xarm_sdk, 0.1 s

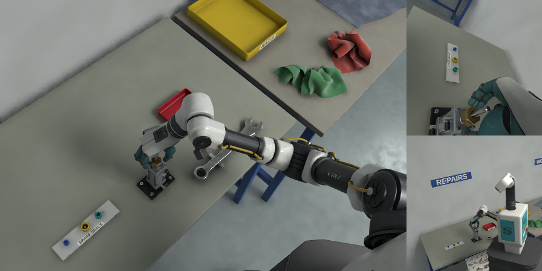R 492 -349 150, 0 0 -100, 91 41 0, 36, tips 15 21 124, 24 73 125, 6 72 125, -10 39 62, -21 39 56. Base. Camera 408 134 1157, -3 -50 -86, -99 -13 11
arm.set_servo_cartesian([491.9, -348.6, 149.9, -179.8, 0.0, 114.4])
arm.set_gripper_position(320)
arm.move_thumb(15.3, 21.3, 124.0)
arm.move_index(23.7, 73.0, 125.3)
arm.move_middle(6.0, 72.0, 124.7)
arm.move_ring(-9.7, 39.5, 62.5)
arm.move_little(-21.4, 39.2, 56.3)
base.move(0.0, 0.0, 0.0)

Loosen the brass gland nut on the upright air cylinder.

arm.set_servo_cartesian([492.4, -346.9, 150.3, -179.7, 0.0, 88.2])
arm.set_gripper_position(312)
arm.move_thumb(15.2, 21.5, 124.0)
arm.move_index(24.0, 72.4, 125.2)
arm.move_middle(5.3, 72.0, 124.6)
arm.move_ring(-9.8, 39.6, 64.5)
arm.move_little(-21.4, 39.4, 57.7)
base.move(-0.1, 0.1, 0.0)
